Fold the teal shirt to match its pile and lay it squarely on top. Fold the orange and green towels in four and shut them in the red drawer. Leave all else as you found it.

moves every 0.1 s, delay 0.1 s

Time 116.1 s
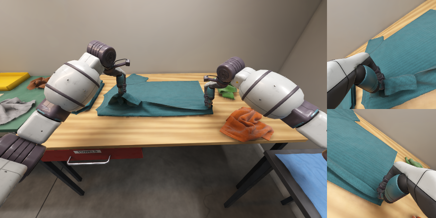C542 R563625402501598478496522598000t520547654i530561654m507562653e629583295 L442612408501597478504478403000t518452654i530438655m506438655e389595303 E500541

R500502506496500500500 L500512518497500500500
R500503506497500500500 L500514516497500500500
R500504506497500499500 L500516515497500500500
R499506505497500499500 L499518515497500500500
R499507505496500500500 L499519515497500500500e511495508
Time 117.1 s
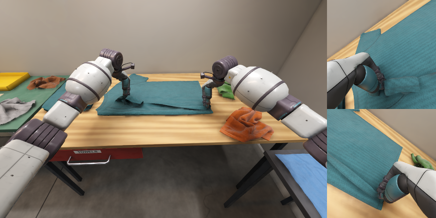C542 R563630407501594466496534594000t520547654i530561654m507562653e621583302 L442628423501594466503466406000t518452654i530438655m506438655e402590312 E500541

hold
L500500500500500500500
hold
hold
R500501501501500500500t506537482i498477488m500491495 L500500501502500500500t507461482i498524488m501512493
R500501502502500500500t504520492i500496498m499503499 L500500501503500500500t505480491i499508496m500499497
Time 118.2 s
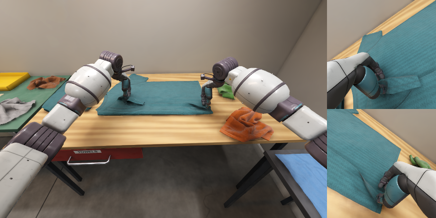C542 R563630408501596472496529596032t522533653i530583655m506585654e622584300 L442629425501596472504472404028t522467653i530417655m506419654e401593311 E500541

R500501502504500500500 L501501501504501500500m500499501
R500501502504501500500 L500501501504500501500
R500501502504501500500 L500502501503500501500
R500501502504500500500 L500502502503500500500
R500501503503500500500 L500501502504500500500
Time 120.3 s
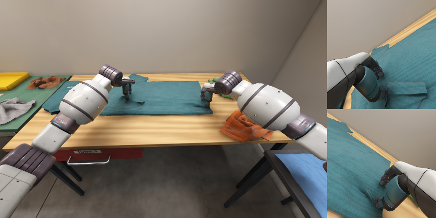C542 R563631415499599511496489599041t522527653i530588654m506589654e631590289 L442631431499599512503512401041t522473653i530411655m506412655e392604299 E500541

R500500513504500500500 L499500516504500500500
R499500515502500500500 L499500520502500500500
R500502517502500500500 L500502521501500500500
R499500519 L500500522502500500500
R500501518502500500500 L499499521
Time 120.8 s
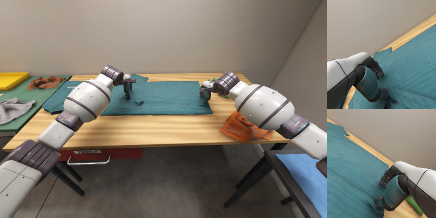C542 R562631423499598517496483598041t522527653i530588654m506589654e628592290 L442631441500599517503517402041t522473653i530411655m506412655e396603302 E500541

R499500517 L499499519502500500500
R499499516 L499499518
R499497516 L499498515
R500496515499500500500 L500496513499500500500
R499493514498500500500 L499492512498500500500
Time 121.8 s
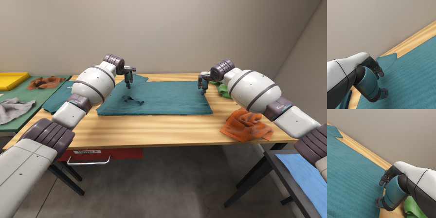C542 R562624439499599513496487599041t522527653i530588654m506589654e617586303 L441624456500599513503513401041t522473653i530411655m506412655e407591314 E500541

R500483509498500499500 L500484505498499500500
R500488506 L500488503
R500493504 L500493502499500500500
hold
R499500500500500500500
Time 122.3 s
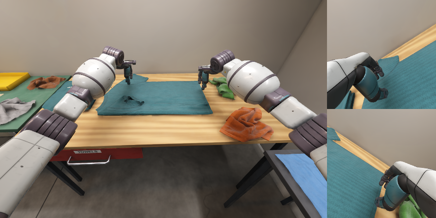C542 R562618443499599510496490599041t522527653i530588654m506589654e613580308 L441618458500600510503510401041t522473653i530411655m506412655e410585318 E500541

hold
R500500500
hold
B504500500
B514500500
B529500500
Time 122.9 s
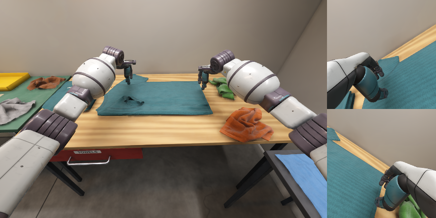C541 R562617443499599510496490599041t522527653i530588654m506589654e613581309 L441617459500599510503510401041t522473653i530411655m506412655e410585318 E500541

B544500500
B554500500
B558500500
B557500501
B550500501
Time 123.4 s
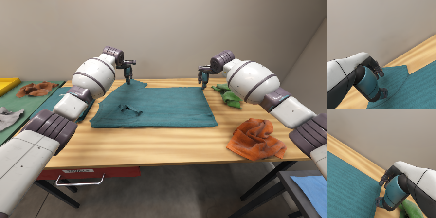C542 R562618442499600510496490599041t522527653i530588654m506589654e613580304 L441618458500600510503510401041t522473653i530411655m506412655e410585314 E500541

B539500500
B525500500
hold
hold
hold
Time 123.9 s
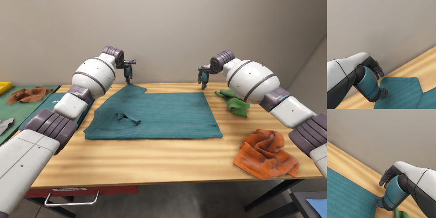C542 R562619442499600509496491600041t522527653i530588654m506589654e613580307 L441619458500600509503509400041t522473653i530411655m506412655e410585317 E500541

hold
hold
hold
hold
hold
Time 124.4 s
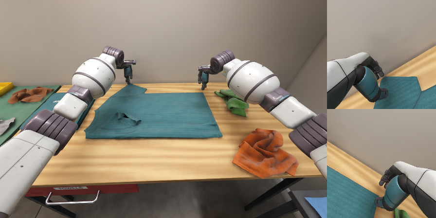C542 R562618442499600510496490599041t522527653i530588654m506589654e613580308 L441618458500600510503510401041t522473653i530411655m506412655e410585317 E500541

hold
hold
R500505500499500500500t500498500i500502500m500502500 L500505502499500500500t500502500i500498500m500498500
R500509498498500500500t500496500i500504500m500504500 L499509503498500500500t500503500i500496500m500496500
R501512496497500500500 L498512503497500500500
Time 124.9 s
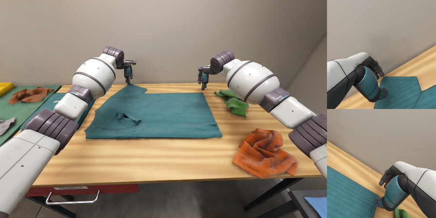C542 R562619442499600509496491600042t522527653i530589654m506589654e613580308 L441619459500600509503509400042t522473653i530411655m506411655e411585318 E500541

R501515494496500500500 L498514504496500500500t500502500i500498500
R501517493495500500500 L498517504496500500500
R501517494495501500500 L498517504496500500500
R501513496 L498514504496500500500
R500509497498500500500 L498509503
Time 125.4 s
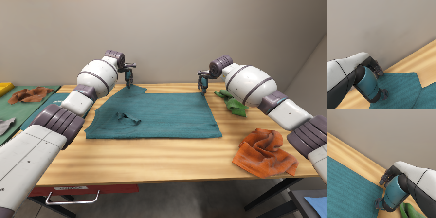C542 R562627439499600502497498600049t521524653i530592654m506592654e612582308 L440627460500600502503502400047t521476653i530408655m506408655e416582321 E500541

R501504498 L500505501499500500500
R500501499
L500499500
hold
hold
hold
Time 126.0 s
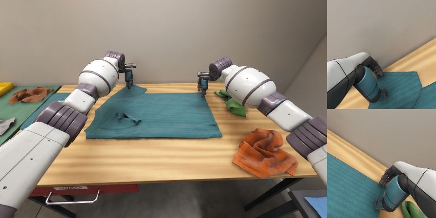C542 R562629438499600500497500600049t521524653i530592654m506592654e612583308 L440629461500600500503500400047t521476653i530408655m506408655e419581322 E500541

R500504500 L500504500
R500508500 L499509500
R501511500 L500512500
R501510500 L500510500
R500506500 L500506500
R500502500
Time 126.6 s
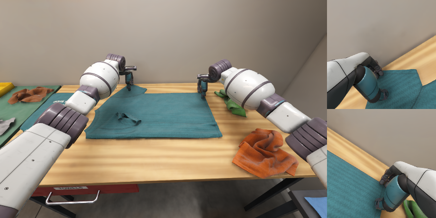C542 R562633438499600500497500600049t521524653i530592654m506592654e612584307 L440633460500600500503500400047t521476653i530408655m506408655e420582322 E500541

hold
hold
hold
R500502500 L500501500
R500503500 L500503500
R500504500 L500504500
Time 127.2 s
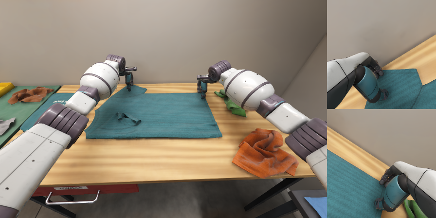C542 R562633438499600500497500600049t521524653i530592654m506592654e612584307 L439633461500600500503500400047t521476653i530408655m506408655e420582322 E500541

R500503500 L500503500
R500503500 L500503500
R500504500 L500503500
L500504500
R500504500 L500505501
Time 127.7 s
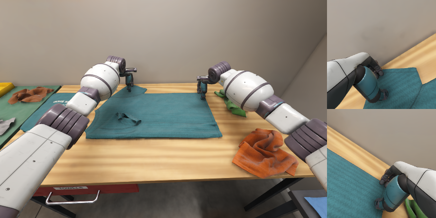C542 R562634438499600500497500600049t521524653i530592654m506592654e611585307 L439635461500600500503500400047t521476653i530408655m506408655e420583322 E500541

hold
hold
hold
Rt500504500i500497500m500497500 Lt500497500i500504500m500504500
Rt500506500i500496500m500495500 Lt500495500i500505500m500505500
R500505501 Li500506500m500505500
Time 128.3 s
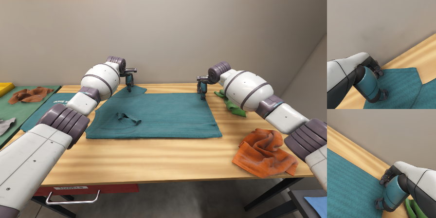C541 R562635438499600500497500600046t521525653i530591654m506591654e611585308 L439635461500600500503500400045t521476653i530409655m506410655e420583322 E500541

Ri500496500m500496500 Lt500495500i500506500m500505500
Rt500504500i500496500m500496500 L500505501t500496500i500506500m500505500
Rt500504500i500496500m500496500 Lt500496500i500506500m500505500
Rt500505500i500496500m500496500 Lt500495500i500506500m500505500
R500504501t500505500i500496500m500496500 Lt500495500i500506500m500505500
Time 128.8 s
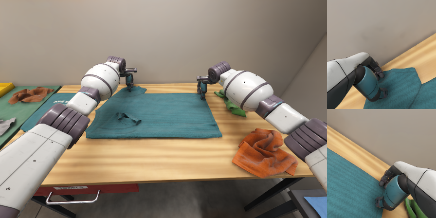C541 R562635439499600500497500600036t521528653i530585654m506585654e611585308 L439635461500600500503500400033t521472653i530418655m506417654e420583323 E500541

R500505501t500505500i500496500m500496500 Lt500494500i500506500m500505500
Rt500506500i500496500m500496500 Lt500494500i500506500m500505500
Ri500496500m500496500 Lt500494500i500506500m500505500
Rt500506499i500496500m500496500 Lt500493500i500507500m500505500
Rt500507499i500496500m500496500 L500506501t500493500i500507500m500505500
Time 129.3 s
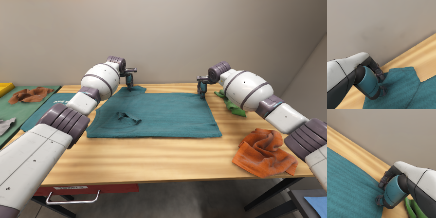C541 R562634439499600500497500600026t521533654i530579654m506579654e611585308 L440635461500600500503500400020t521466654i530427655m506425655e420582323 E500541

Ri500496500m500496500 Lt500492499i500507499m500505500
Rt500505500i500495500m500496500 Lt500492499i500507499m500505500
Rt500504500i500495500m500496500 L499505501t500492499i500507499m500505500
Rt500505500i500495500m500496500 Lm500505500
Rt500506500i500495500m500496500 Lt500494500m500505500
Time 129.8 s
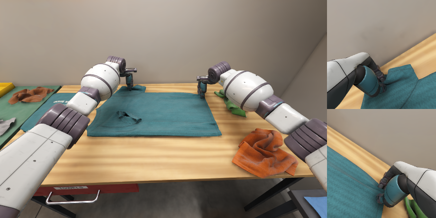C541 R562634439499600500497500600014t521538653i530573655m506573654e611585308 L439635461500600500503500400003t521458654i530437655m506433655e420583322 E500541

Rt500506500i500495500m500496500 L500506501t500496500m500505500
Rt500506500i500494500m500496501 Lt500497500m500502500
Rt500507500i500494500m500496501 Lt502483495i499510497m500504498
Rt500507499i500494499m500495500 L499506501t504469488i498520491m500508495
Rt500502499i500494499m500494499 Lt505459481i498527487m501512493
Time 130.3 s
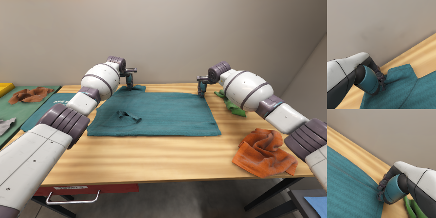C541 R562634439499600500497500600003t521544654i530566655m506567655e611585308 L440635461500600500503500400000t521456654i530438655m506438654e420583323 E500541

Rt500505499i500497499m500498499
Rt501518494i499489496m500495497
R501505501t503533488i499480491m501491495
Rt505543480i498475487m501487493
hold
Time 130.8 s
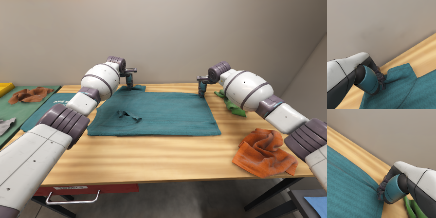C541 R562634439499600500497500600000t520544654i527562654m506563654e611585308 L440635461500600500503500400000t521454653i530439654m507440653e420583322 E500541

hold
hold
R500505500m502491495
Ri497473487
hold
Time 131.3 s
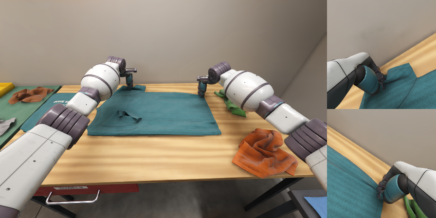C541 R562634439499600501497499600000t523547653i531564655m506561653e611585308 L440635461500600500503500400000t521454653i530439654m507440653e420583322 E500541

R500506501
hold
hold
R500505501
L499506501
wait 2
R499504500 L499501500
R499501499500500499500 L500495498501500501500
R500498498501500499500 L500487495503500500500
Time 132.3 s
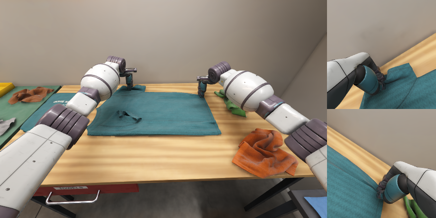C541 R562634438499600501497499600000t523547654i530564655m507561653e611585307 L439635460500600500503500400000t521454653i530439654m507440653e420583322 E500541

R499494497503500500500 L500480492503500500500
R499492496503500500500 L500478489503500500500
R499491496503500500500 L500478489503500500500
R500492496 L500482489502500500500
R501493496502500500500 L500483488502500500500
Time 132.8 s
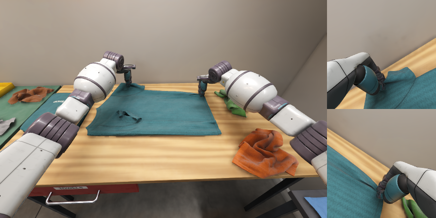C542 R562631437500600505497495600000t523547654i530564655m507561653e614585305 L439624456500600506503506400000t521454653i530439654m507440653e411588317 E500541

R500493495503500500500 L501483487503500500500
R500494494504500500500 L500484485503500500500
R499494493504500500500 L501484484503500500500
R500494493503500500500 L501484483503500500500
R500494493503500500500 L502486481503501500500
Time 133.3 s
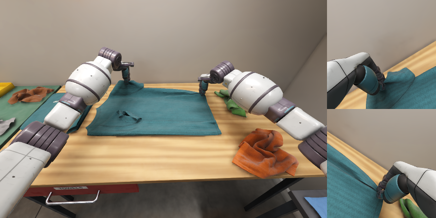C542 R562627434500599511497489599000t523547654i530564655m507561653e619585302 L440615448499599512503512401000t521454653i530439654m507440653e403592312 E500541

R500495493504500500500 L501486480504500500500e480507487
R501496492504499500500 L500488479504500500500
R501496491504499501500 L500490479503500500500
R500496491504500501500 L501491479503500500500
R501499491505500500500 L502494478504500500500
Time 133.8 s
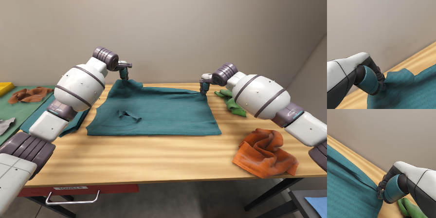C542 R562624430500598518497482598000t523547654i530564655m507561653e624586297 L440608438499598519503519402000t521454653i530439654m507440653e393597305 E500541

R501499491505500500500 L502496477505500500500
R500500489505500500500 L501497476505500500500
R500500489505500500500 L501496476505500500500
R500500489506500500500 L500497476505500500500
R501500490506500500500 L501499477505501500500
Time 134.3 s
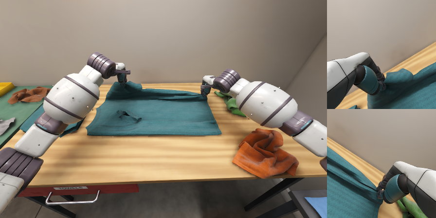C542 R562623425500596528497472596000t523547654i530564655m507561653e629589291 L441605426499596529503529404000t521454653i530439654m507440653e386603295 E500541

R501501490506500500500 L501502477505500500500
R500501490505500501500 L502504477505500500500e486509479
R500503490505500501500 L501507477505500500500
R501503490505500500500 L500508477505500500500
R499504490505500500500e504512487 L501511477505500500500
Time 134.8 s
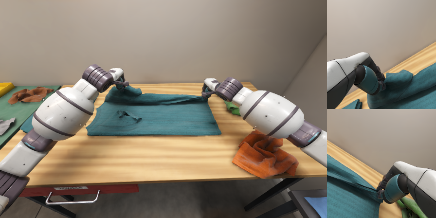C542 R563624420499593538497462593000t523547654i530564655m507561653e634592284 L442607413499592539503539408000t521454653i530439654m507440653e378609284 E500541

R499503491505499500500e498522485 L501511479505500500500
R501504492504499500500e494529483 L501513479505500501500
R502503495e495520488 L500514480505500501500
R501501498501500500500 L501513482505500500500
L501508490
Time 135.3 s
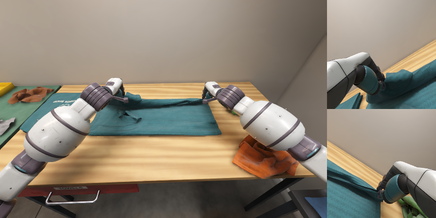C542 R563625416498590543496456590000t523547654i530564655m507561653e633602277 L442613402498588547503547412000t521454653i530439654m507440653e373616271 E500541

L500504497
hold
hold
hold
R500500500
hold
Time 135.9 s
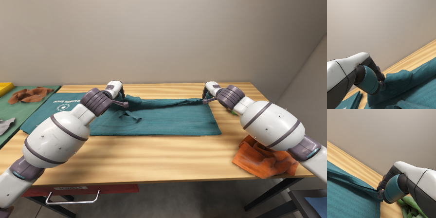C542 R563625416499590544496456590000t523547654i530564655m507561653e633602277 L442615401498587549503549413000t521454653i530439654m507439653e372618268 E500541

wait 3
R500501499 L500503497
R500503497499500500500 L500506494
R500504496498500500500 L500510491
R500505495497501500500 L501513489
R500506495497501500500 L501515488
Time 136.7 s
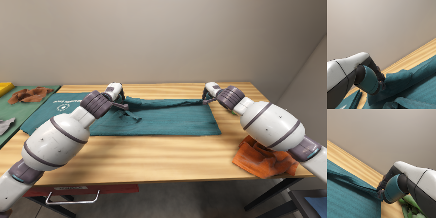C542 R563626415499591542496458590000t523547654i530564655m507561653e633602276 L442617399498587549503549413000t521454653i530439654m507439653e372619265 E500541

R500506495497500500500 L500515487499501500500
R501506495497500500500 L500514487e494501488
R501505495497500500500 L501513488e495502489
R500505496497500500500 L501511490e498503491
R500503497 L500509493e499502493
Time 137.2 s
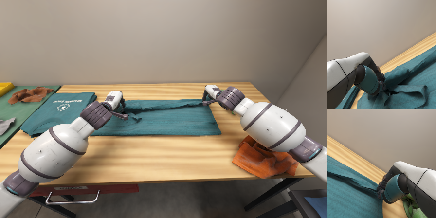C542 R563629412499593537497463593000t523547654i530564655m507561653e634602276 L442624392499588548502548412000t521454653i530439654m507439653e370621258 E500541

R500501499499500500500
R500501499 L500501499
hold
hold
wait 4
R500501497496500500500 L501502498495499500500
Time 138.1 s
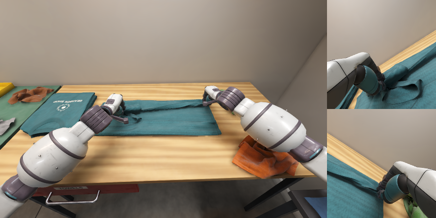C542 R563631411499593535497465593000t523547654i530564655m507561653e634602276 L442627390499588548502548412000t521454653i530439654m507439653e369622256 E500541

R500501494494500500500 L501504496492499500500
R500501495495500500500 L501502498494500500500
L500501499
hold
hold
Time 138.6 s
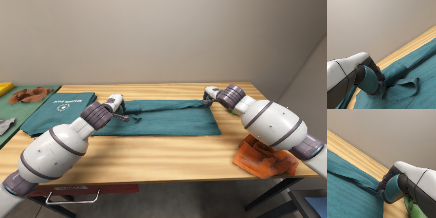C542 R563631409499596529497471596000t523547654i530564655m507561653e635600277 L442628389499591541503541409000t521454653i530439654m507439653e369620259 E500541

hold
R500500499499500500500t503537484i498477489m500493496 L500501499498500500500t505465484i498522489m500508496
R500500498497500500500t501517492i499497497m499506499 L500501499496500500500t503483493i499501499m499495499
R500499498497500500500t499491499i499515500m499515501 L500500499495500500500t501508499i500484501m499481501
R500499498497500500500t499480500i500523499m499521501 L500500499494500500500t501519501i500474500m499476502
R500500498496500500500t499476501i500522499m500521502 L500501498494500500500t502524501i500474499m499480501
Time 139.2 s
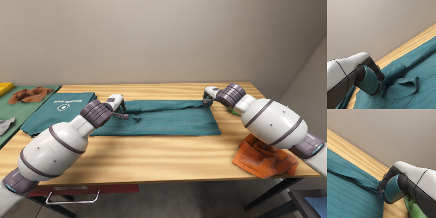C542 R563631409499596527497473596000t522549652i530568655m506567652e635599278 L442628388499593537503537407000t520452652i530434655m506433653e369619260 E500541

R500500498496500500500t499484501m500515501 L500501498495500500500t500516501i500484499m500487501
R500500498497500500500t500495500i500504500m500507501 L500500499495500500500t500505500i500495500m500494500
R500501498497500500500 L499500499495500500500m500498500
R501500498496500500500 L500500498495500500500i500501500
R500500498496500500500t500501500 L500501498495500499500t500499500
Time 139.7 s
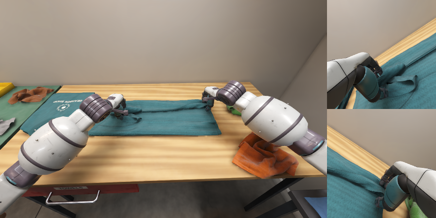C542 R563631407499598521497479598042t521527653i530589654m506589655e634598279 L442629387499596527503527404042t522473653i530411655m506411654e370617264 E500541

R500500498497500500500 L500500499495500499500
R500500498497500500500 L500500499495499500500
R500500498497500500500 L500500499495499500500
R500500498496500500500 L500501498494500500500
R500500498496500500500 L500501499494500500500
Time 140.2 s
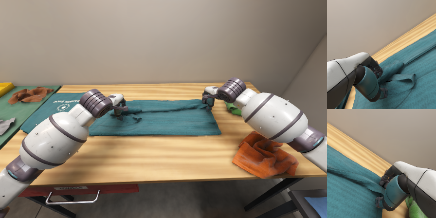C542 R563631406499599515497485599041t521528653i530588654m506588655e634596281 L442629386499598518504518402040t522472653i530411654m506412654e371616267 E500541

R500499498497500500500 L500500499495500500500
hold
hold
R500500500
L500500500
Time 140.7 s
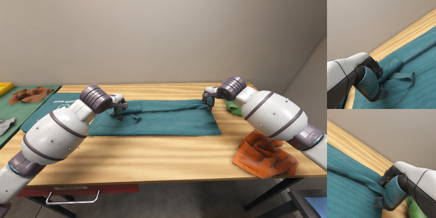C542 R563631405499599510497490599041t521528653i530588654m506588655e634595282 L442629385499599512503512401040t522472653i530411654m506412654e371615270 E500541

hold
R500500500498500500500 L500500500499500500500
R499500499496500500500 L500500499496500500500
R499500499494500499500 L500501498493500500500
R499501497490500499500 L500501496491500499500e501493511
R499500496488500500500 L500501495489500499500
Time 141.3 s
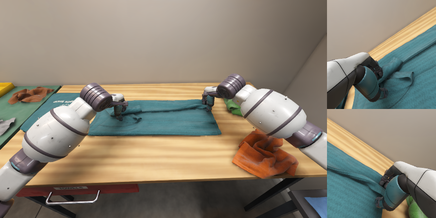C542 R563631404500600505497495600041t521528653i530588654m506588655e633594284 L442629384499600507503507400040t522472653i530411654m506412654e372614272 E500541

R499499495487500500500 L500500493488500499500
R499499493489500499500 L501501491489500500500
R500500491492500499500 L501500489493500500500
R501500487495500500500 L501500485496500500500
R501499483497500500500 L500500481498500500500
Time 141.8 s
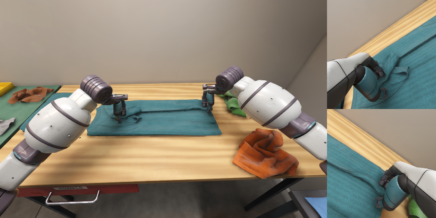C542 R563631400501599485497515599041t521528653i530588654m506588655e630591289 L443629379500599489503489401040t522472653i530411654m506412654e373611276 E500541

R501499480 L501500478
R500500480498500500500 L501500477499500500500
R500501481 L501500479498500500500
R501501483498500500500 L500500481
R501500486 L500499483
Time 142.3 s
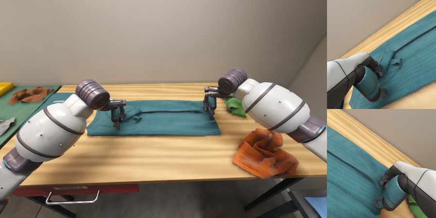C542 R563631390501598482497518598041t521528653i530588654m506588655e634591285 L443629368500599486504486401040t522472653i530411654m506412654e370612271 E500541

R499497489501500500500 L500498486500501500500
R499493491503500500500 L499495489502501500500
R498489492504500500500e505501492 L498491489503500500500
R496485492504500500500 L498487489503499500500
R496482492504500500500 L497483490502500500500
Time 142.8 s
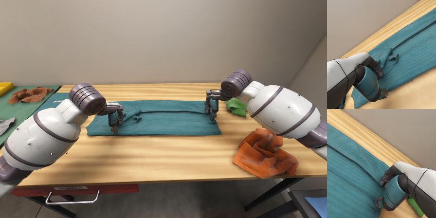C542 R563629384501599485497515599041t521528653i530588654m506588655e638591280 L443627361500599489503489401040t522472653i530411654m506412654e366612266 E500541

R496479494504500500500 L497481492502500500500
R495476495504500500500 L496478493503500500500
R495477497504500500500 L496479494503500500500
R496481498503500500500 L496483496
R497488499502500500500 L498489498501500500500e496493503
